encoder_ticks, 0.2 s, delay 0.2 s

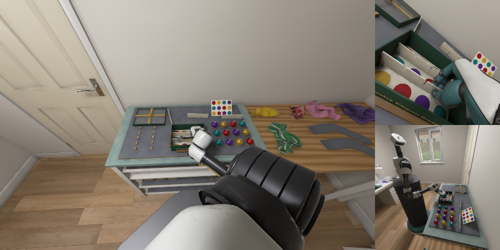R joints -18 24 114 -11 -63 55, 366 -393 59, 12 -6 -99, 79 -60 13, 0, tips 14 40 123, 23 52 125, 5 52 125, -10 43 56, -22 41 51. Torso joints 447. Base. Head -42 49. Camera 48 -57 717, 49 -44 -75, -67 -74 0
1838,2321,3343,1919,1333,2668,0,14,40,123,23,52,125,5,52,125,-10,43,56,-22,41,51,447,0,0,2048,1571,2603

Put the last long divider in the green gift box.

1839,2311,3325,1911,1350,2668,0,14,56,117,21,44,121,5,44,121,-10,44,55,-21,41,51,447,0,0,2048,1571,2603
